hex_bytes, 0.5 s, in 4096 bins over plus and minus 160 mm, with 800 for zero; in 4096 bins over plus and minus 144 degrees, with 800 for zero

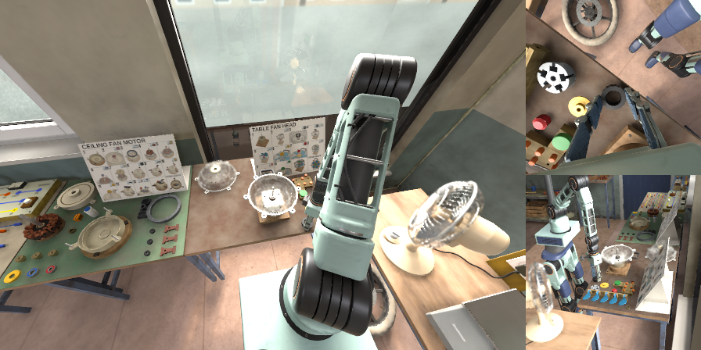R 213 757 374, 0 100 0, -46 0 -89, 51. Base. Camera 789, 0 75 66, 100 0 0

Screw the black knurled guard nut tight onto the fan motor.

7EB7FC29F7FF8017F6B33800800800
